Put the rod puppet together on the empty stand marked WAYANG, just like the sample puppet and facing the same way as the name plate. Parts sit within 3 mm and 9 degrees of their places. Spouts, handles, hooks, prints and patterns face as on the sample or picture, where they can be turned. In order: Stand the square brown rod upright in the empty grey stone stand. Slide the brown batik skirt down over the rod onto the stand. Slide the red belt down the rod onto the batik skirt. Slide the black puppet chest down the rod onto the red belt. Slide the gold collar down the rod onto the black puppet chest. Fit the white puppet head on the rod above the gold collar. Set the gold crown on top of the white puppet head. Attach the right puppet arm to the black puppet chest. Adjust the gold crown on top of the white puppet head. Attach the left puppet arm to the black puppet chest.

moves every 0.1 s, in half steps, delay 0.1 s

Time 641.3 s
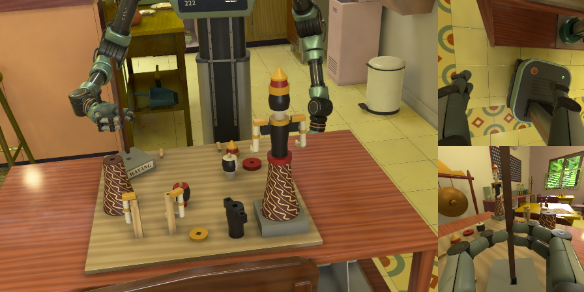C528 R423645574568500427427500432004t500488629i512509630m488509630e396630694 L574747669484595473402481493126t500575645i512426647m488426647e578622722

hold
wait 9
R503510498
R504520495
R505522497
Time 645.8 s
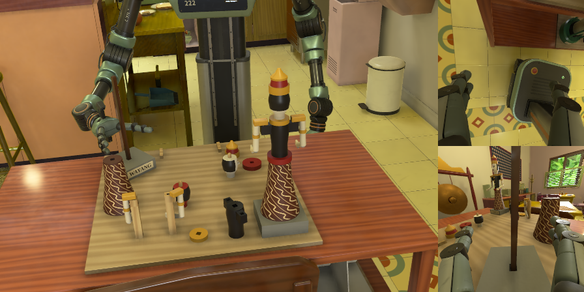C528 R424657573568500427427500432126t500425646i512574647m488574646e401633690 L574747669484595473402481493126t500575645i512426647m488426647e578622722

R488498512t500507500i500494500m500494500
R477498523t500513500i500488500m500488500
R461498533504500502500t500513500i500488500m500489500
R452492529506500506500t500510500i500489500m500489500
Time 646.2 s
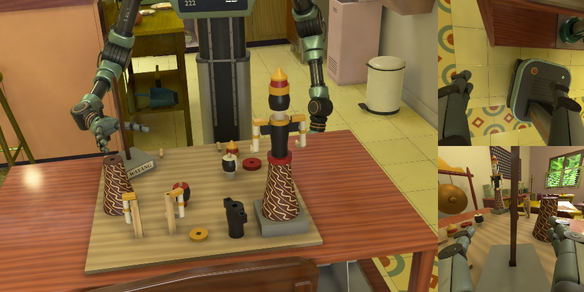C528 R421657575568500427427500432120t500431646i512568647m488568647e399632692 L574747669484595473402481493126t500575645i512426647m488426647e578622722

R434482507512502512500t500507500i500489500m500489500
R423470474518502517500t500505500i500489500m500489500
R431462441521502520500t500505500i500489500m500489500
R447458417521504520500t500506500i500489500m500489500
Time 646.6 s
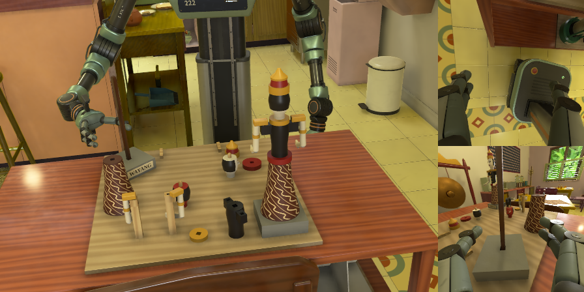C528 R411655578567508426426500433097t500442646i512556647m488556647e388626694 L574747669484595473402481493126t500575645i512426647m488426647e578622722

R473458402524506520500t500507500i500496500m500490500
R496460397524506520500t500508500i500496500m500496500
R522466402525506522500t500509500i500496500m500497500
R541470410525508522500t500499500i500498500m500498500
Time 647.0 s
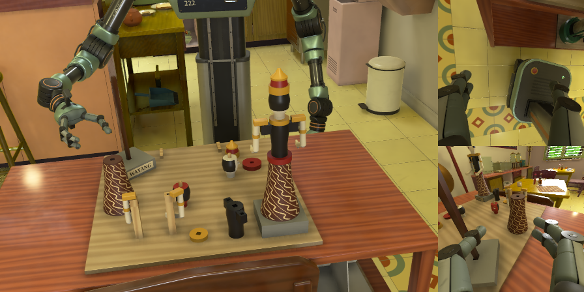C528 R402648561563529428425500434079t500448646i512546647m488544647e386623677 L574747669484595473402482493126t500575645i512426647m488426647e578622722

R559474420527510521500t500510500i500489499m500488499
R569476428527510521500t500502500i500498500m500499500
R562484441524510520500t500504500
R550486451520508518500
